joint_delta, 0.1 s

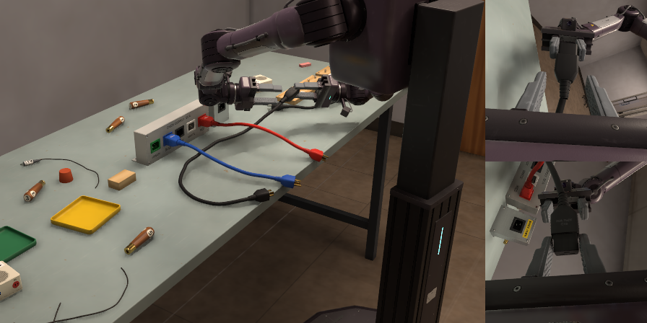R joints 14 61 -70 97 30 41 -69, 443 -137 138, 54 83 11, -47 19 86, 33. L joints 68 12 -109 47 -25 81 93, 468 -67 135, -54 -83 -12, -47 19 86, 50. Torso joints 844. Base. Camera -764 1279 834, 64 -62 -45, -70 -71 0

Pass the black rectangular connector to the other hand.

R498496502494504510506467 L507488487491502508499500 B500500500
